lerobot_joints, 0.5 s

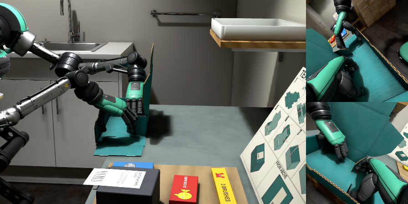R joints 34 43 -34 118 36 -66 46, 521 -113 837, 5 29 -95, 99 11 9, 69, tips 15 5 124, 21 88 125, 4 90 125, -13 90 122, -28 91 108. L joints 61 17 -44 70 75 -82 -57, 563 26 817, 1 0 -100, 2 100 0, 58, tips 15 -11 125, 21 -83 125, 4 -83 125, -13 -84 121, -27 -83 111. Torso joints 206. Base. Camera 620 -1309 1245, 1 97 -26, 100 -1 1
{"right_j1.pos": 34.4, "right_j2.pos": 43.0, "right_j3.pos": -34.5, "right_j4.pos": 118.0, "right_j5.pos": 35.9, "right_j6.pos": -65.9, "right_j7.pos": 45.7, "right_grip.pos": 72, "right_thumb_x.pos": 14.9, "right_thumb_y.pos": 4.5, "right_thumb_z.pos": 124.3, "right_index_x.pos": 21.1, "right_index_y.pos": 87.8, "right_index_z.pos": 125.3, "right_middle_x.pos": 4.3, "right_middle_y.pos": 89.5, "right_middle_z.pos": 125.2, "right_ring_x.pos": -12.6, "right_ring_y.pos": 90.1, "right_ring_z.pos": 121.7, "right_little_x.pos": -28.0, "right_little_y.pos": 91.2, "right_little_z.pos": 108.5, "left_j1.pos": 61.4, "left_j2.pos": 17.0, "left_j3.pos": -43.6, "left_j4.pos": 70.4, "left_j5.pos": 74.6, "left_j6.pos": -82.3, "left_j7.pos": -57.4, "left_grip.pos": 60, "left_thumb_x.pos": 15.0, "left_thumb_y.pos": -10.6, "left_thumb_z.pos": 124.6, "left_index_x.pos": 21.1, "left_index_y.pos": -83.1, "left_index_z.pos": 125.3, "left_middle_x.pos": 4.1, "left_middle_y.pos": -83.5, "left_middle_z.pos": 125.1, "left_ring_x.pos": -12.7, "left_ring_y.pos": -84.0, "left_ring_z.pos": 121.4, "left_little_x.pos": -26.9, "left_little_y.pos": -83.4, "left_little_z.pos": 110.8, "t1.pos": 206.0, "forward.pos": 0.0, "left.pos": 0.0, "turn_left.pos": 0.0}

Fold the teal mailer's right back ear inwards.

{"right_j1.pos": 39.4, "right_j2.pos": 35.9, "right_j3.pos": -37.7, "right_j4.pos": 109.3, "right_j5.pos": 35.1, "right_j6.pos": -64.6, "right_j7.pos": 43.1, "right_grip.pos": 72, "right_thumb_x.pos": 15.1, "right_thumb_y.pos": 4.4, "right_thumb_z.pos": 124.0, "right_index_x.pos": 21.1, "right_index_y.pos": 89.1, "right_index_z.pos": 125.3, "right_middle_x.pos": 4.3, "right_middle_y.pos": 89.4, "right_middle_z.pos": 125.2, "right_ring_x.pos": -12.6, "right_ring_y.pos": 89.5, "right_ring_z.pos": 121.7, "right_little_x.pos": -28.0, "right_little_y.pos": 91.2, "right_little_z.pos": 108.5, "left_j1.pos": 60.8, "left_j2.pos": 16.6, "left_j3.pos": -44.2, "left_j4.pos": 68.7, "left_j5.pos": 74.0, "left_j6.pos": -81.5, "left_j7.pos": -58.3, "left_grip.pos": 64, "left_thumb_x.pos": 16.3, "left_thumb_y.pos": -10.5, "left_thumb_z.pos": 124.7, "left_index_x.pos": 20.9, "left_index_y.pos": -88.1, "left_index_z.pos": 125.3, "left_middle_x.pos": 3.7, "left_middle_y.pos": -86.9, "left_middle_z.pos": 126.3, "left_ring_x.pos": -12.7, "left_ring_y.pos": -84.5, "left_ring_z.pos": 121.6, "left_little_x.pos": -28.0, "left_little_y.pos": -86.8, "left_little_z.pos": 109.5, "t1.pos": 205.2, "forward.pos": 0.0, "left.pos": 0.0, "turn_left.pos": 0.0}
